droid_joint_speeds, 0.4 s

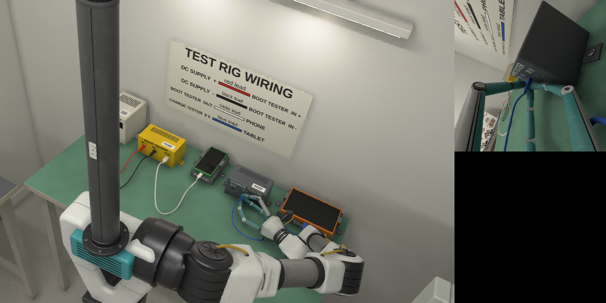R joints 67 53 -109 72 -146 -47 41, 621 -148 38, 51 85 -10, -10 -6 -99, 6, tips 0 -17 196, 5 3 199, -4 3 199. Torso joints 389. Base. Camera -427 -312 1233, 71 18 -68, 38 -91 16

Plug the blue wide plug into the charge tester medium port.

[0.00, 0.00, 0.00, 0.00, 0.00, 0.00, 0.00, 0.84, 0.000, -0.002, 0.002, 0.026, 0.010, 0.005, 0.000, 0.000, 0.000, 0.000, 0.000, 0.000, 0.000]
